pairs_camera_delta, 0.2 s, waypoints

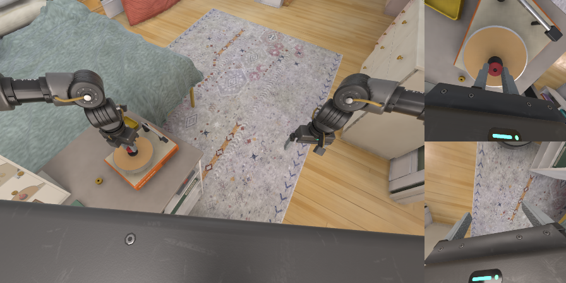R 351 26 710, -1 50 87, -100 -8 3, 110. L -321 23 706, -2 51 86, 96 26 -13, 29. Base. Camera 754, 2 -51 -86

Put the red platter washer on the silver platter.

R: position x=+0 y=+0 z=+0 | L: position x=+0 y=+5 z=+7 grip=-29 | base forward=+0 left=+0 turn_left=+0.0
